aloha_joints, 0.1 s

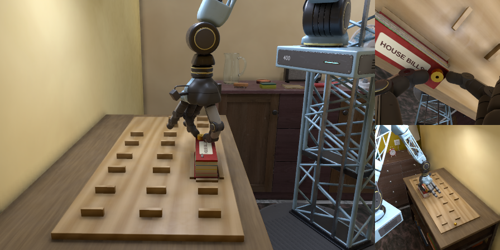R joints -28 43 -20 118 33 25 63, 615 109 71, 0 0 -100, 15 -99 0, 30, tips 0 -28 158, 30 124 158, 0 25 160, -30 123 159. Torso joints 574. Base. Camera 1015 879 367, -40 -87 -28, -91 42 0
[-0.485, 0.752, -0.351, 2.056, 0.584, 0.433, 1.099, 0.20, 0.000, -0.028, 0.158, 0.030, 0.124, 0.158, 0.000, 0.025, 0.160, -0.030, 0.123, 0.159, 0.574, 0.000, 0.000, 0.000]

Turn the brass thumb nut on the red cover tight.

[-0.406, 0.735, -0.255, 2.051, 0.425, 0.412, 0.791, 0.20, 0.000, -0.028, 0.158, 0.030, 0.125, 0.157, 0.000, 0.025, 0.160, -0.030, 0.126, 0.156, 0.574, 0.000, 0.000, 0.000]
